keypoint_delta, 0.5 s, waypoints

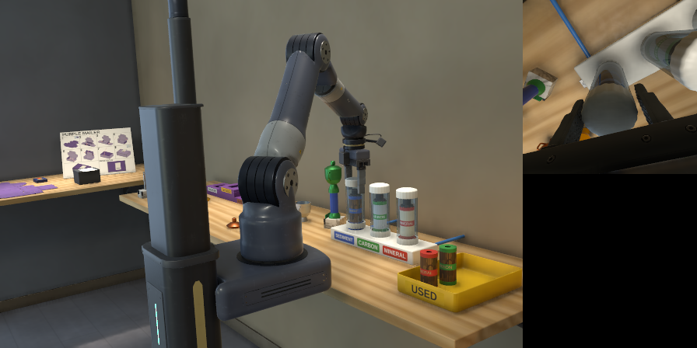R 269 335 1673, -1 100 0, 33 1 -94, 67. Base. Camera 503, -1 16 99, 100 5 0

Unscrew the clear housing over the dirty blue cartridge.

R499500500596500476409499525 B500500500
